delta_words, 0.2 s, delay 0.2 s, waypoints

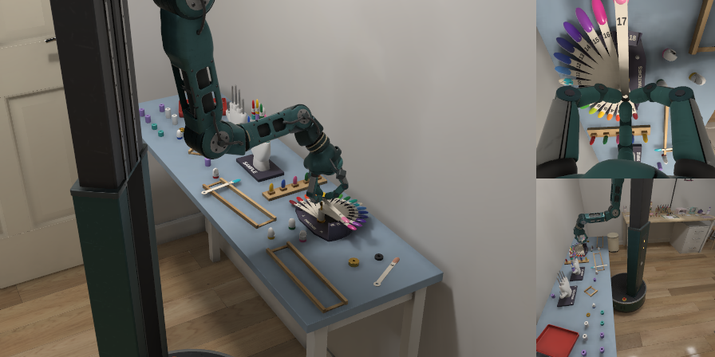R 135 1009 1618, 1 100 0, -100 1 8, 11, tips 0 -15 137, 13 7 137, -10 6 137. Base. Camera 1870, 0 50 86, 100 1 0

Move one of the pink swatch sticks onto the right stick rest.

R right 4 up 2 near 99 cw 39 tipleft 1 close 11t500503499i497498498m502499499 B500500500
